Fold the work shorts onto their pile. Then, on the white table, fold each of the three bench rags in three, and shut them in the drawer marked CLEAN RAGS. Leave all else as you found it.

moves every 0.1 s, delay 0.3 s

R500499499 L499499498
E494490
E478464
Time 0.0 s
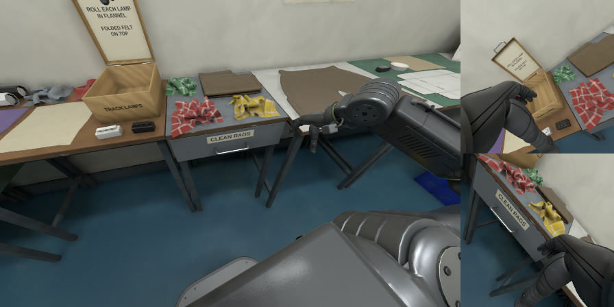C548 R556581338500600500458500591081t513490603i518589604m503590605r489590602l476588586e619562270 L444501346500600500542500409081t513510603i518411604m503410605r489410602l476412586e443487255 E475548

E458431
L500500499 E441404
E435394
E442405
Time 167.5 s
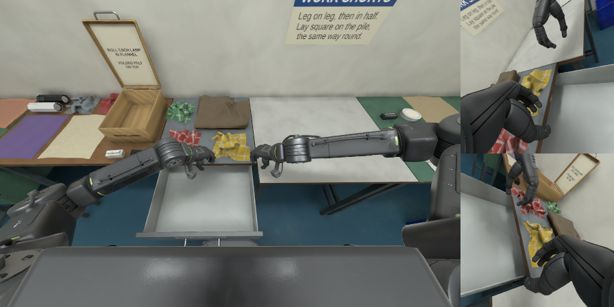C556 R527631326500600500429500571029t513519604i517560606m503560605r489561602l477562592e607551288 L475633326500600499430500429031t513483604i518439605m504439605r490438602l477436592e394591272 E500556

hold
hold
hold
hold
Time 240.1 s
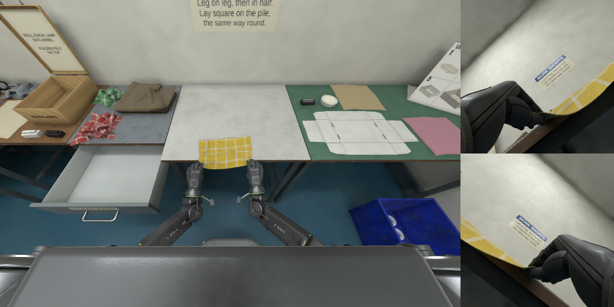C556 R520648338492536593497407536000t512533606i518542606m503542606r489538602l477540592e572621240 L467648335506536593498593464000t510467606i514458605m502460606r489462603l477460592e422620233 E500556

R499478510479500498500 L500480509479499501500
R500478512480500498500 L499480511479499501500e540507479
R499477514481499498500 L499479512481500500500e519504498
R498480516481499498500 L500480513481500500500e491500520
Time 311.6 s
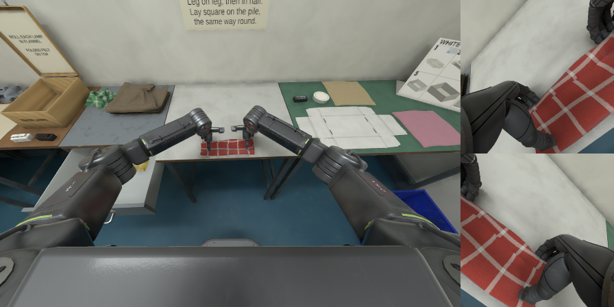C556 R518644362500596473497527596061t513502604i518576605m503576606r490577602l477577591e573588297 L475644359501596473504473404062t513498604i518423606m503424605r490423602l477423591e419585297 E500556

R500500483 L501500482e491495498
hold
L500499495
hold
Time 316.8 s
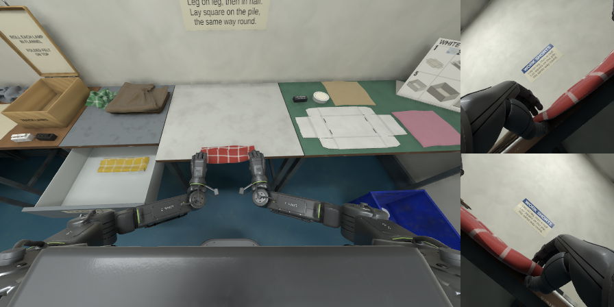C556 R523647345493553584495415553017t513522604i517551606m503553605r490553602l477554592e587608266 L470648343501553585499585447017t513477604i517445605m503448605r490447602l477446592e409610263 E500556

R500498498t500505500i500493499m500495500r500495500l500495500 L501498497t500496500i500504500m500505500r500505500l500505500
R500498498t500505500i500492498m500495500r500495500l500495500 L501498497t500496500i500504500m500505500r500505500l500505500e501502495
R500498497t500505500i500493498m500495500r500494500l500495500 Lt500496500i500504500m500505500r500505500l500505500e501503493
R500498497t500506500m500495500r500494500l500494500 L500497498500500499500t500495500i500505500m500506500r500505500l500505500
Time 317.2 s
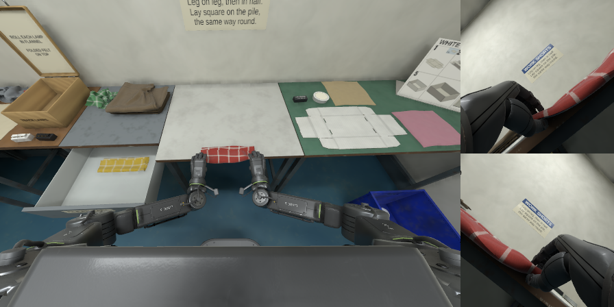C556 R523647345493553584495415553008t512526605i518545606m503547605r490547602l477548592e587608266 L470647343501553585499585447008t513472604i517450605m503454605r490453602l477452592e409609262 E500556

Rt500507500m500494500r500494500l500495500 Lt500495500i500505500m500506499r500505500l500505500
Rt500506499i500497499m500496499 Lt500494500i500505500
Rt501511497i499494498m500496498 Lt500492499i500506499
Rt501518494i498490496m501494497 Lt500496499i500507498
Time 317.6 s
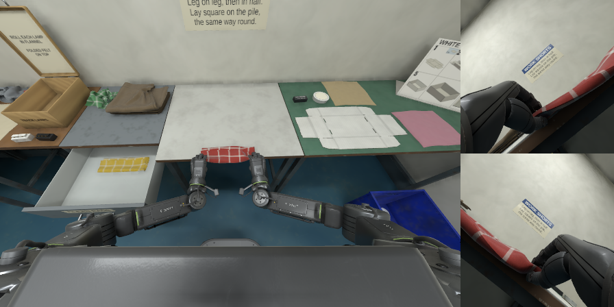C556 R523647344493553584495415553003t512527606i518542606m503543607r490540603l476542592e588608266 L470646342502553585499585447002t513470605i518454606m503457607r490459602l477458592e409610261 E500556

Rt502521492i498488495m501493496 Lt500489497m501506498
Lt501482494i499508497m502508497
Lt502477492i498510496m502509496
L500500499
Li499511496
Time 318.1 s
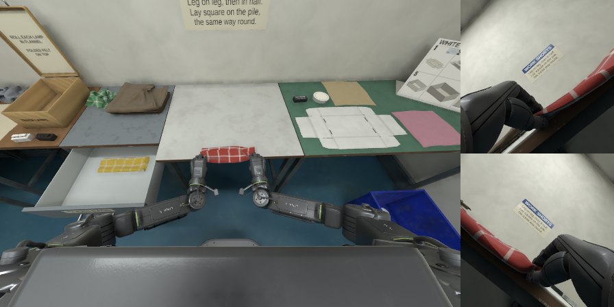C556 R523647344493553584495415553001t512528606i517542605m503542607r490538603l476540592e588608266 L470646342502553585499585447001t513471606i518457606m502458607r490461602l477460592e409610261 E500556

hold
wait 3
R501494500498500500500 L500495500498500500500
R502489501496500500500 L500490500495500500500
R502482501493500500500 L499483501492500501500
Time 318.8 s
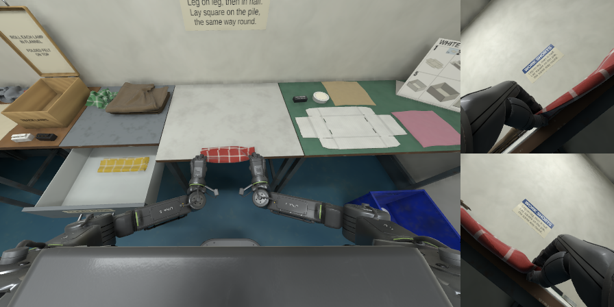C556 R523647344493553584495415553001t512528605i517542605m503542606r490538603l476540592e588608266 L470646342502553585499585447000t513470606i517457606m504457608r490461602l477460592e409610261 E500556

R502477501490500499500t502521493 L499478501489500501500
R502474502487500499500 L499474501487500501500
R501473502485500499500 L500473501485500500500
R500473502484499498500 L500473501484500500500
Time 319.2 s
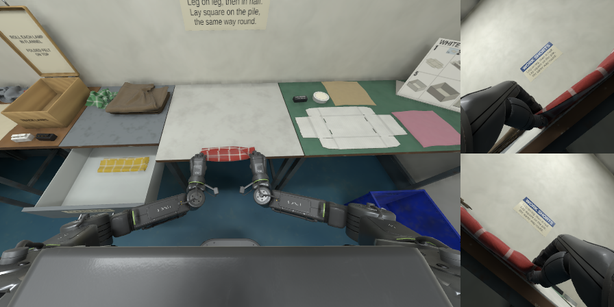C556 R523642344493559581495419558001t512528605i517542605m503542606r490538603l476540592e591606266 L470643343501559581499581441000t513469606i517457606m504458608r490461602l477460592e406608260 E500556

R500474501484499498500 L500473501484500500500
R499474500484499498500e510483514 L500473501484500500500
R500474499484500499500e509482516 L500474500484501500500
R500474498484500499500 L500474499484501500500
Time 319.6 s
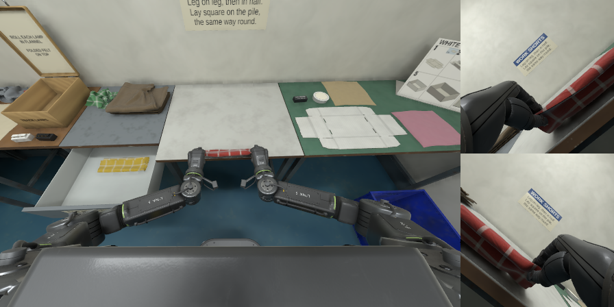C556 R524635345494572570494430571001t512528606i517542605m503542606r490538603l477540592e595602268 L470635343501572569499569428000t513469606i518457606m504458608r490461602l477460592e402605262 E500556

R500475497484500499500 L501475497484501500500
R500478497486500498500 L501478497486500500500
R500483497489499499500 L501483497489500501500
R499489497493499499500
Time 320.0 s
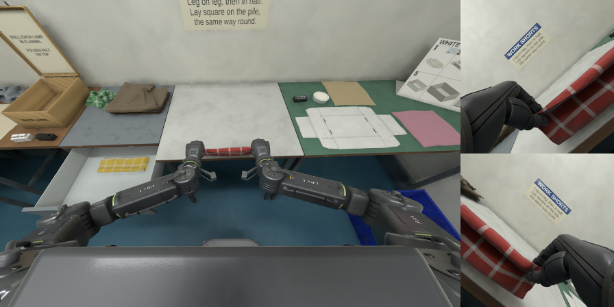C556 R524627344495583556494444583001t512528606i517542605m503542606r490538603l477540592e598596272 L470627343501583556499556417000t513469606i518457606m504458608r490461602l477460592e400601266 E500556

L500495498
L500497498499500500500
hold
hold
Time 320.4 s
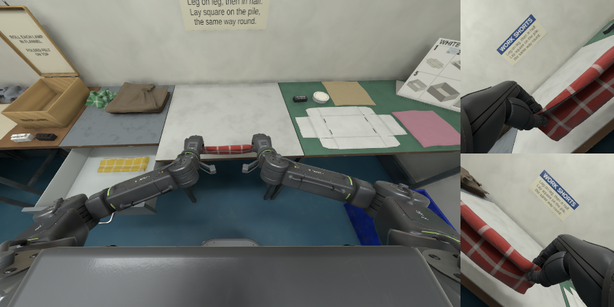C556 R524623343496588547492452588001t512528606i517542605m503542606r490538603l477540592e599593275 L470623342500588547498547412000t513469606i518457606m504458608r490461602l477460592e399599269 E500556

hold
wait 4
B500501500
B501506500
B503512500
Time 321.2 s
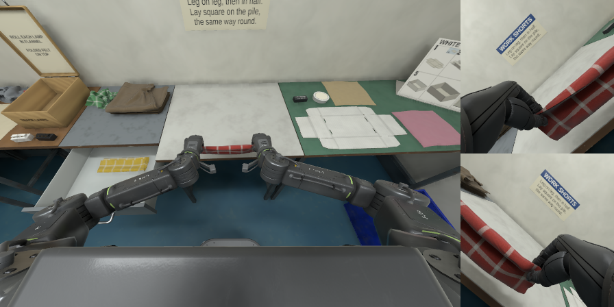C556 R523623343496588547492453588001t512528606i517542605m503542606r490538603l477540592e599593275 L470623342501588547498547412000t513469606i518457606m504458608r490461602l477460592e399599269 E500556

B505519501
B507526501
B509532501
B510538501
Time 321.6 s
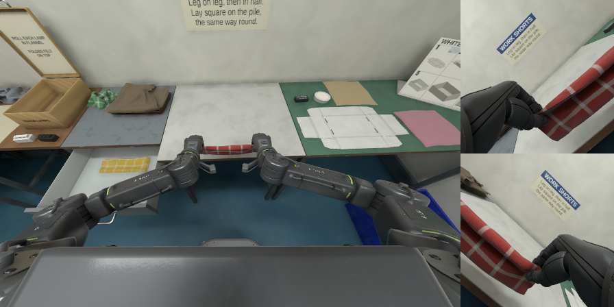C556 R523623344495588547492453588001t512528606i517542605m503542606r490538603l477540592e598593276 L469623342500588547498547412000t513469606i518457606m504458608r490461602l477460592e398599269 E500556

B511543502
B512549502
R499499499 B514554502
B515558502
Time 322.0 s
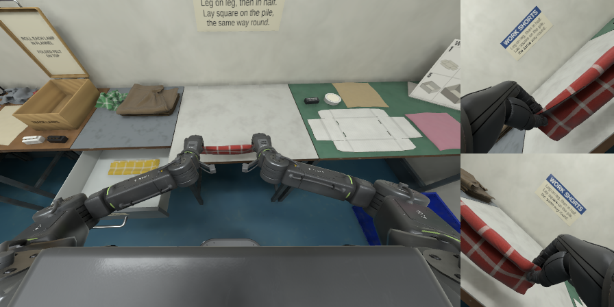C556 R523623344495588547492453588001t512528606i517542605m503542606r490538603l477540592e598593275 L470623342500588547498547412000t513469606i518457606m504458608r490461602l477460592e399599269 E500556

L498500500 B516561503
B516564503
B517567502
B518569502
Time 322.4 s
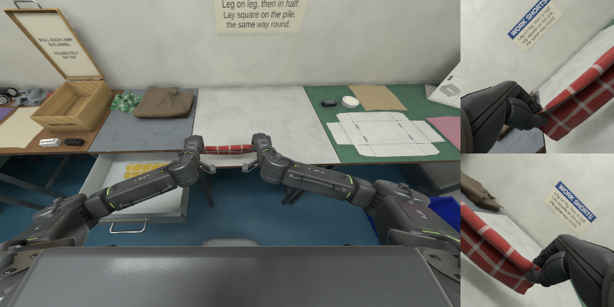C556 R523623344496588547492453588001t512528606i517542605m503542606r490538603l477540592e599593275 L470623342500588547498547412000t513469606i518457606m504458608r490461602l477460592e399599269 E500556

B519571503
B518571503
B518571502
B518570502
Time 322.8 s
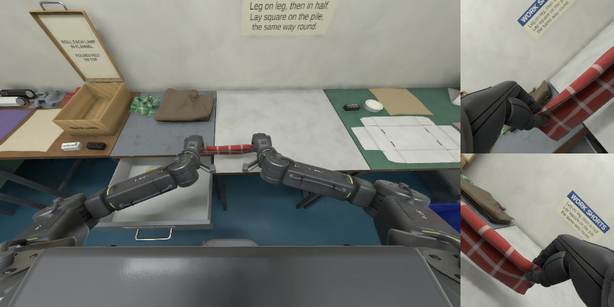C556 R524623344496588547492453588001t512528606i517542605m503542606r490538603l477540592e599593275 L470623342500588547498547412000t513469606i518457606m504458608r490461602l477460592e399599269 E500556

B518569503
B517567503
B516564502
B516561502
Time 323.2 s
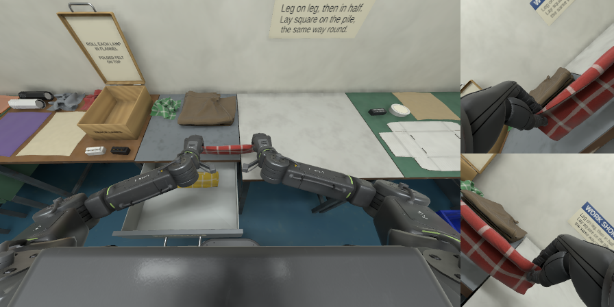C556 R524623343496588547492453588001t512528606i517542605m503542606r490538603l477540592e599593275 L470623342501588547498547412000t513469606i518457606m504458608r490461602l477460592e399599269 E500556

B515557502
B514552502
B512547502
B511543502
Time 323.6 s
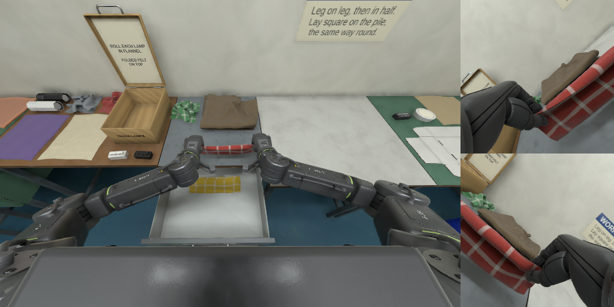C556 R524623343496588547492453588001t512528606i517542605m503542606r490538603l477540592e599593275 L470623342501588547498547412000t513469606i518457606m504458608r490461602l477460592e400599269 E500556

B509537501
B508531501
B506524501
B505518501
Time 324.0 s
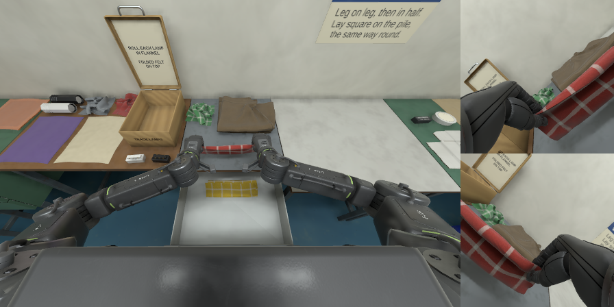C556 R524623343496588547492453588001t512528606i517542605m503542606r490538603l477540592e599593275 L470623342501588547498547412000t513469606i518457606m504458608r490461602l477460592e400599269 E500556

B503511500
hold
hold
hold
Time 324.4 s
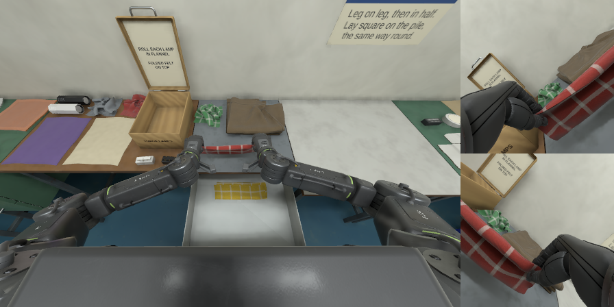C556 R524623343496588547492453588001t512528606i517542605m503542606r490538603l477540592e600593275 L470623342501588547498547412000t513469606i518457606m504458608r490461602l477460592e400599269 E500556

R504500492 L504499492
R506500484499501500500 L506500485499501500500
R512501472498501500500 L512502475498501500500
R516503464497502500500 L516503467497502500500e511518484
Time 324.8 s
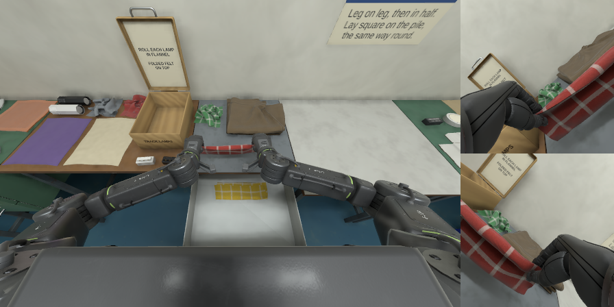C556 R524623343496588547492453588001t512528606i517542605m503542606r490538603l477540592e599593275 L470623341500588547498547412000t513469606i518457606m504458608r490461602l477460592e399599269 E500556

R519505460496502500500 L519505463496502500500e516525476
R519507460496502499500 L519506462496502500500e519529469
R518509462496502499500 L517508465496502500500e520528468
R517511465496502499500 L516511467496502500500e520525467
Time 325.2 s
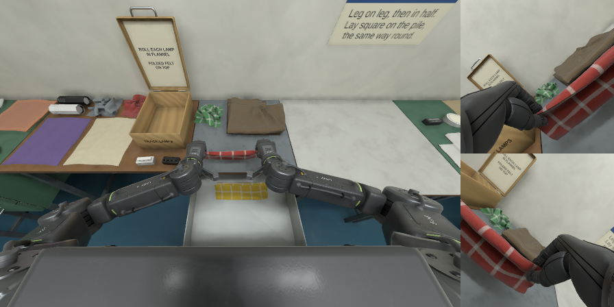C556 R528624333496589545494455589001t512528606i517542605m503542606r490538603l477540592e604593269 L474624332501589545496545411000t513469606i518457606m504458608r490461602l477460592e402603265 E500556

R516515468496502500500 L516515470496501500500e521523467
R516520470495501500500 L516519472496501500500e522521466
R515527472495500500500 L516526474496500500500e524520462
R515533474495500499500 L515533476495500500500e525518457
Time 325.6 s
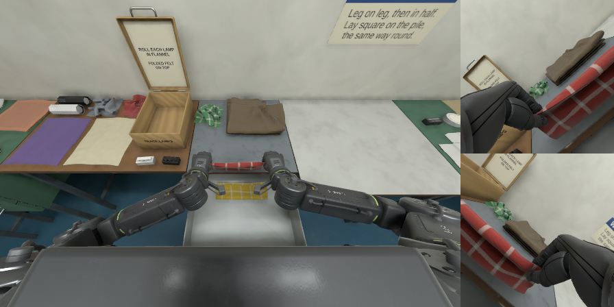C556 R534627322498591541495459591001t512528606i517542605m503542606r490538603l477540592e609591262 L480627322502591541495541409000t513469606i518457606m504458608r490461602l477460592e408612255 E500556

R513538477495500499500 L512538478495500501500e526516454
R511541480495500499500 L510541480495500500500e525513453
R507542483495500500500 L506542482496500500500e521509458
R504541486496500500500 L503542485496500500500e514504469
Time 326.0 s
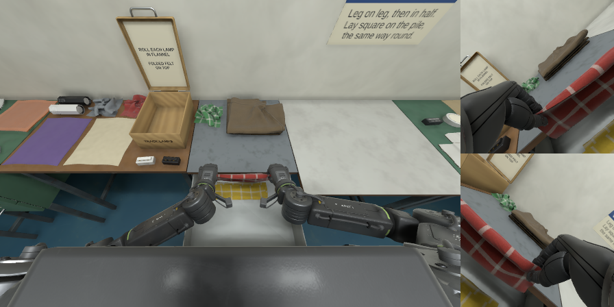C556 R538637314498593536496464593001t512528606i517542605m503542606r490538603l477540592e612590256 L485637314502593536494536407000t513469606i518457606m504458608r490461602l477460592e416618242 E500556

R501542487496500500500 L501542487497500500500e507501480
R500542489 L500542489497500500500
R499543491497500500500 L499543491497500500500
R499542492497500499500 L499543492497500500500
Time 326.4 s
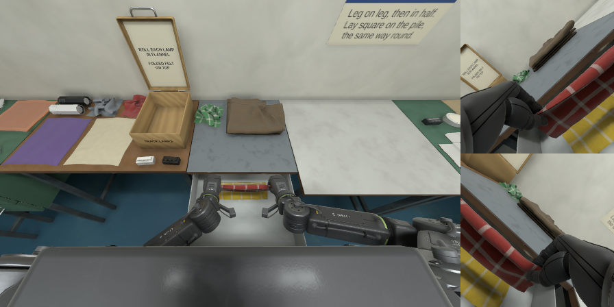C556 R540650309498595532496468595001t512528606i517542605m503542606r490538603l477540592e611592253 L486650309502595532494532405000t513469606i518457606m504458608r490461602l477460592e421620231 E500556

R499537494497500499500e490512500 L499537494497500500500
R500529496e492509502 L499529496
R500517498498500500500 L499518498
R500508499
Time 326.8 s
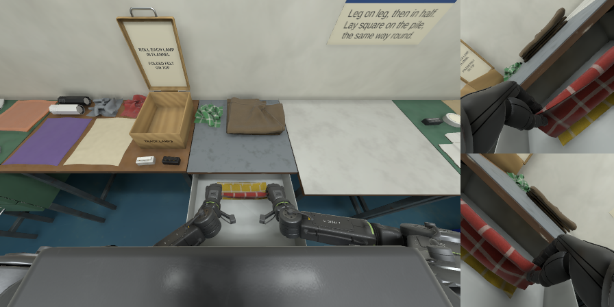C556 R540664307499596529496471596001t512528606i517542605m503542606r490538603l477540592e608597251 L486664307502596529494529404000t513469606i518457606m504458608r490461602l477460592e422620228 E500556

hold
hold
hold
hold
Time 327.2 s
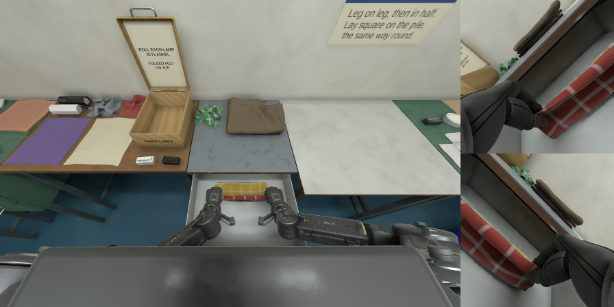C556 R540669306499596527496473596001t512528606i517542605m503542606r490538603l477540592e607598252 L486668306502596528494528404000t513469606i518457606m504458608r490461602l477460592e423620228 E500556

hold
R499500500 L499499500
L498499500
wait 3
R499502499 L499503499499500500500
R499506498 L499507498
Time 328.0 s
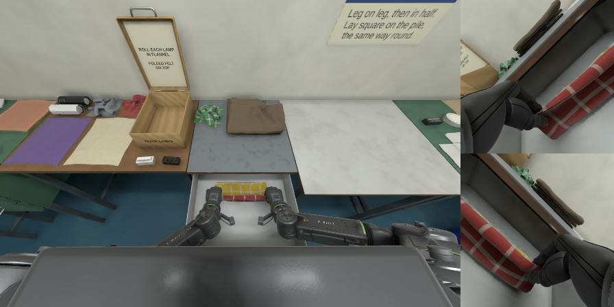C556 R540669306499596527496473596001t512528606i517542605m503542606r490538603l477540592e606598252 L486668307502596528494528404000t513469606i518457606m504458608r490461602l477460592e423620228 E500556

R498509496498500500500 L499511496498500500500
R499510492497500500500 L499512492497500500500
R499510487496500500500 L499511487496500500500
R499509482495500499500 L499510482495500501500
R499509480495500499500 L499509480494500501500e497498494
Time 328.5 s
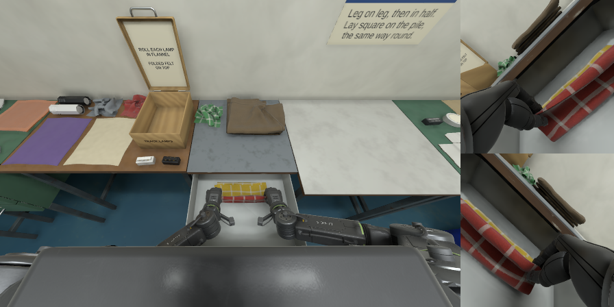C556 R540671305498597526496474596001t512528606i517542605m503542606r490538603l477540592e606599252 L486671306501597526494526404000t513469606i518457606m504458608r490461602l477460592e423620228 E500556

R499509480494500499500 L500509480494500500500e497498495
R499510481494500500500 L500509481493500500500
R500510481493500500500 L500510481493500500500
R500511482494500500500 L499511482494500500500
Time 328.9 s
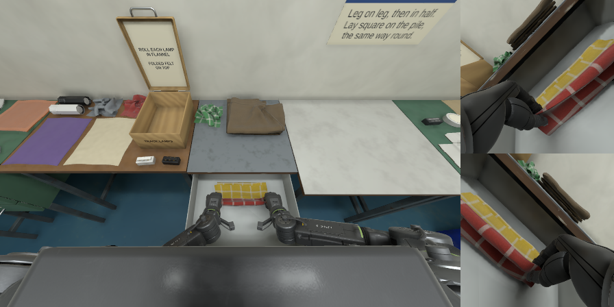C556 R540674300499598521496479598001t512528606i517541605m503542606r490538603l477540592e605600250 L486674300501598520494520402000t513469606i518457606m504458608r490461602l477460592e423620226 E500556

R500512483494500499500 L499512483494500500500
R500511486 L499511486
R500509490497500500500 L500509490497500501500
R500505494498500500500 L500506494
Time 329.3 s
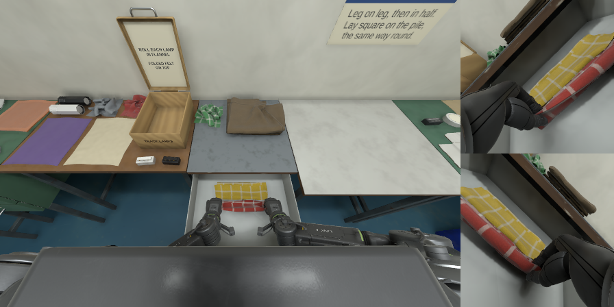C556 R540678294499599514496486599001t512528606i517541605m503542606r490538603l477540592e605601249 L486678294501599513494513401000t513469606i518457606m504458607r490461602l477460592e422620224 E500556

hold
hold
hold
hold
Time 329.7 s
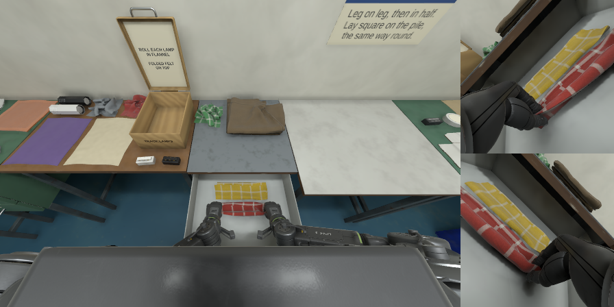C556 R540680291499599511496489599001t512528606i517541605m503542606r490538603l477540592e605601248 L486680292500599511494511401000t513469606i518457606m504458607r490461602l477460592e423620223 E500556

R500500499m501494497 L499499499499500499500t501479492i499510496
R500499497499500500500t501513495i500497498m500500498r499506501l498505501 L499499498t500487495i500503498m499501497r499494501l498495501
R499499496498500500500t501499498i501511501m500512500r499516501l498514501 L499498497498500499500t500503499i500490501m499489499r499485501l497483501
R499498496t500489499i501519501m500519500r499525501l500523500 L499498496t499514499i500482501m499480499r499478500l500478500
R499497496498500499500t500485499i500520499m501516499r500518500 L500497496t500516499i500479499m500481499r500484499l501481499
R500497496i500514499m500512499r501508498l502511499 L500497496499500500500i500486498r501492499
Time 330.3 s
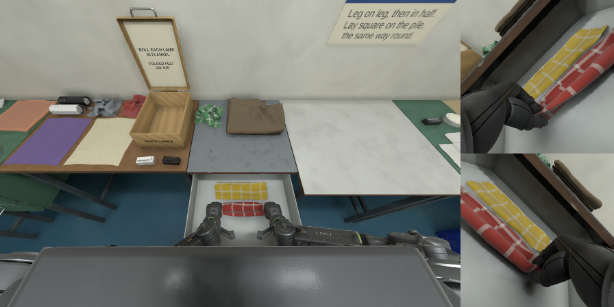C556 R540680291499599510496490599002t512528605i517543605m503543606r489541603l475543592e605601248 L486680291501600510494510401000t513470606i517457606m504457607r489459603l476458592e422620223 E500556

R500497495498500500500t500495500i500506499r501504498l501505499 L500496495498500500500t500506499r501494499l501495499
R500496495 L499496495t500501500
R499496494498500500500 L499496494498500500500r500497500
R499496494 L500496494
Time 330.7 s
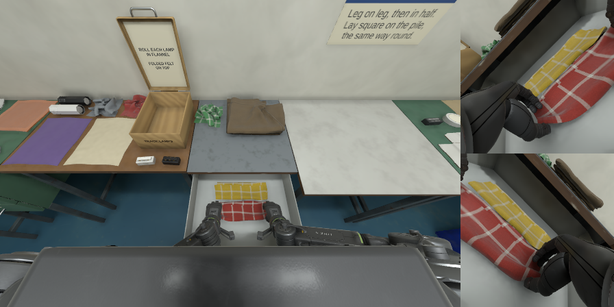C556 R540680290500600508496492600034t512516604i518563605m503562605r489561603l476563592e605601248 L486680290501600508494508401035t513484605i517437605m503437605r489440602l476436592e422619223 E500556

R499496494 L500496494498500500500
R500494495499500500500 L500495495
R500490496 L499491496
R500486497500500500500e505493503 L499486497501500500500
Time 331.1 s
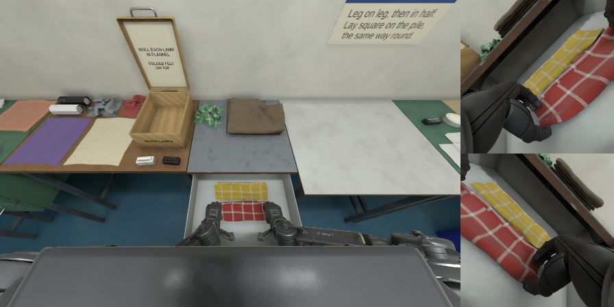C556 R539679288500600506496494600036t513515604i518564605m503564605r490564602l476565592e606600248 L486678288501600506494506400036t513485605i517436605m503437605r490436602l477435592e421619222 E500556

R500481497 L499481497
R499477498501500500500 L500478498502500500500
R499475499502500500500 L500475499502500500500e495498499
R500474501503500500500 L500473501503500500500e495499500
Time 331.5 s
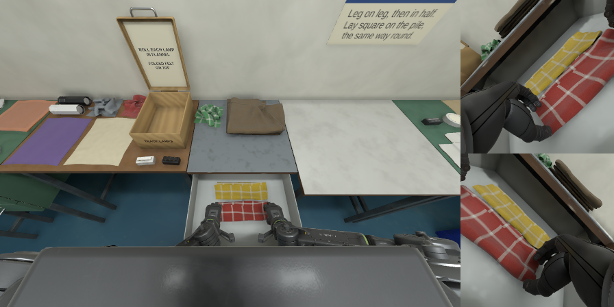C556 R539675287500600506495494600036t513515604i518564605m503564605r490564602l476565592e607598248 L485675287501600506494506400036t513485605i517436605m503437605r490437602l477435592e421618221 E500556

R500472504504500500500 L500471504504500500500
R500470507504500500500 L499470507504500500500
R500468510505500500500 L500468510504500500500e502500497
R499468511 L499469511504500499500e507501493
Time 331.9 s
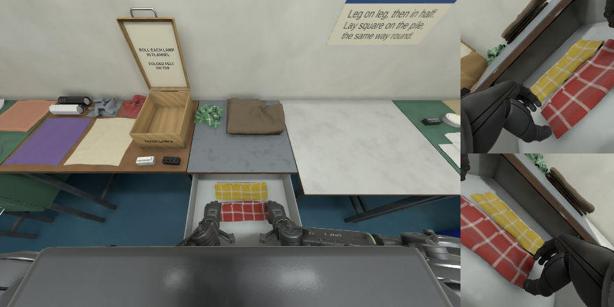C556 R539668287500600508496492600036t513515604i518564605m503564605r490564602l476565592e610596248 L486668287501600508494508400036t513485605i517436605m503437605r490437602l477435592e419618221 E500556

R499476508503500500500 L499477508
L499487504502500500500i500501500
hold
L500498500
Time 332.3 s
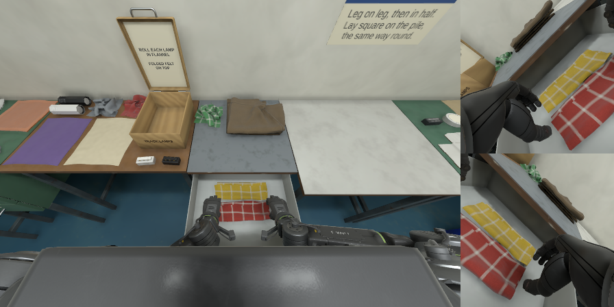C556 R540658290500599512496488599036t513515604i518564605m503564605r490564602l476565592e612593249 L486658290501599512494512401036t513485605i517436605m503437605r490437602l477435592e420618219 E500556

R500499500
hold
R500499500501500500500t500498500i500502500m500502500r500502500l501502500 L500498500t500496500i500503500m500503500r500503500l500503500
R499496504502499500500 L498491505502500500500t500494500i500505500m500505500r500505500l500506500e505500496
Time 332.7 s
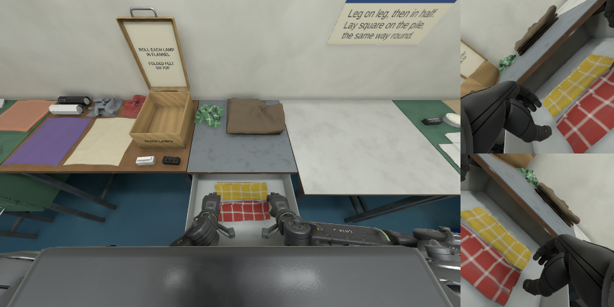C556 R539655291500599513495487599036t513515604i518564605m503564605r490564602l476565592e612592249 L485655291501599513494513401035t513485605i517437605m503437605r490437602l477435592e421618219 E500556

R498492509504499500500l500502500 L496482512504500500500i500505500m500505500r500505500e508501495
R497487516506499501500 L494471523506500500500t500495500i500505500m500505500r500505500l500505500e509503500
R497483521508498501500 L492463532508500500500t500495500i500505500m500505500r500505500l500505500e514505503
R496482522509498501500 L491461539510500499500t500495500i500506500m500505500r500505500l500505500e513506511
R496484520510498501500 L490464543510500499500t500495500i500506500m500505500r500505500l500505500
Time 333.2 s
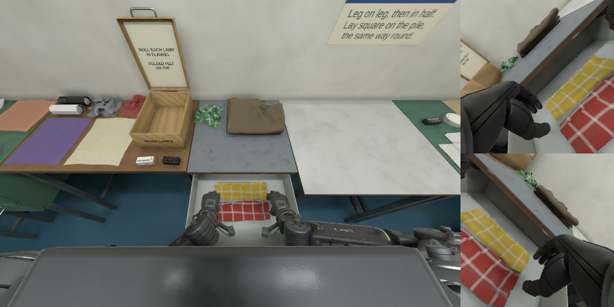C556 R539654293499599517495483598039t512514604i518565605m503566605r490565602l477567592e612592249 L485651295501599516494516402024t513479605i517443605m503442605r490442602l477441592e423619218 E500556

R496487517510497501500 L489471546509500500500t499495500i500506500m500505500r500505500l500505500
R496490514509497501500 L489476550507500500500t499495500i500506500m500505500r500505500l500505500
R496492512508497501500 L490481553506500500500t500494500i500506500m500505500r500505500l500505500
R496494509508497501500 L490484556505500499500t500494500i500506500m500505500r500505500l500505500
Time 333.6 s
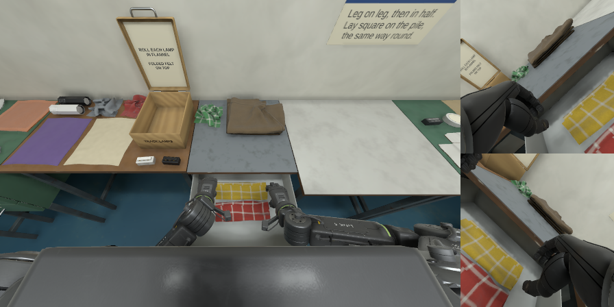C556 R538648300498596527493473596039t512514604i518565605m503566605r490565602l477567592e612591251 L482640308502597526494526404011t513473605i517450606m503448605r490448602l477447592e426621223 E500556

R496495508508497501500 L490486558505500499500t500494500i500505500m500505500r500505500l500505500
R496495507508497501500 L489488559505500500500t500495500m500505500r500505500l500505500e500498547
R496496506508497501500 L490490560505500500500t500494498i500505498m500502499e500496547
R496497506507497501500 L490492561505500500500t501491497i500506498m500502499e501494546
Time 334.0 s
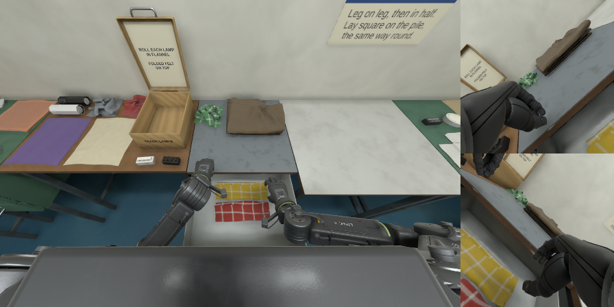C556 R537646304496594535490465593039t512514604i518565605m503566605r490565602l477567592e612591251 L479634326502595531494531405000t513466605i517456606m503454606r490454602l477453592e427622237 E500556

R496498505507497501500 L492495561505500499500t501492497i500505498e504493544
R496498505507497501500 L492497560t501494498i499504499e505491544
R496498505507498501500 L492499560503500499500
R496498505506498501500 L492500561503500500500
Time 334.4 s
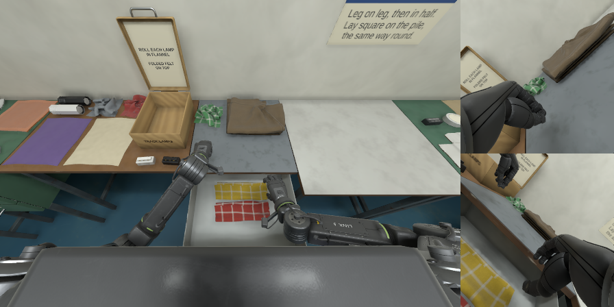C556 R536645307493590542487457590039t512514604i518565605m503566605r490565602l477567592e612592251 L476632346502593536494536407000t512464605i518457606m503457605r490458602l477456592e428621252 E500556

R496498504506498501500 L493501561t501496499
R496498504506498501500 L494503561502500500500i500504499e510482545
R496499504506498501500 L495504560502500500500e509478546
R496499504506498501500 L495505558502500500500t501496499i500503499e511476544
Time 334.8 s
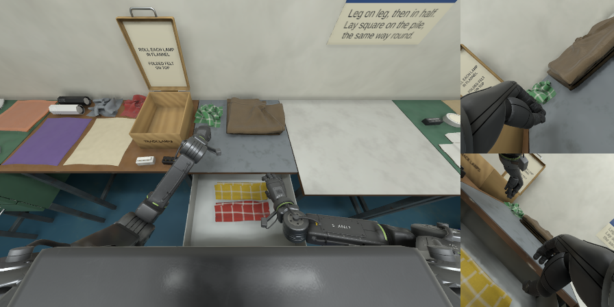C556 R534644309491587548485451586039t512514604i518565605m503566605r490565602l477567592e611593250 L474632365502592538494539408000t512464605i517457606m503457605r490458602l477456592e430617266 E500556

R496499503506497501500 L496509556e516475542
R497500503506497501500 L498513553e521474539
R498500502505498501500 L499517543t501497498i500502499e522476533
R498500501504498501500 L500517532501500500500
